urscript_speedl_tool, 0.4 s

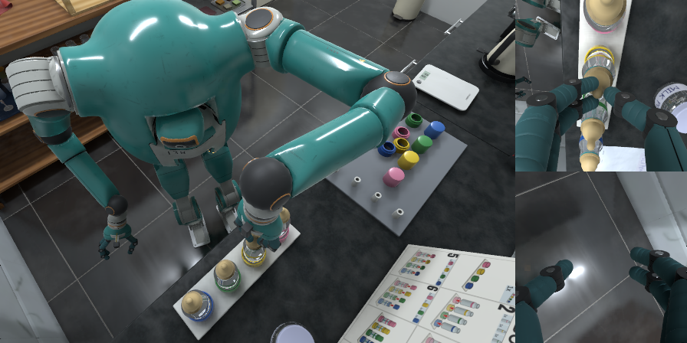R -505 1071 264, -20 86 -47, -91 -34 -25, 61, tips 0 -39 145, 12 39 146, -12 39 146. L 15 558 173, -2 100 -1, 74 1 -67, 4, tips 0 11 146, 12 -11 147, -12 -10 147. Base. Camera 1536, 3 86 51, 100 -3 0

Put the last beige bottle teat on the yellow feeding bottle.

speedl(in_tool([0.000, 0.000, 0.000, 0.00, 0.00, 0.00]), a=5) # right
rq_move(132) # right
set_thumb([0.000, 0.000, 0.000]) # right
set_index([0.000, 0.000, 0.000]) # right
set_middle([0.000, 0.000, 0.000]) # right
speedl(in_tool([0.000, 0.000, 0.000, 0.00, 0.00, 0.00]), a=5) # left
rq_move(149) # left
set_thumb([0.000, 0.056, 0.000]) # left
set_index([0.000, -0.069, -0.005]) # left
set_middle([0.000, -0.072, -0.003]) # left
set_base([0.000, 0.000, 0.000])
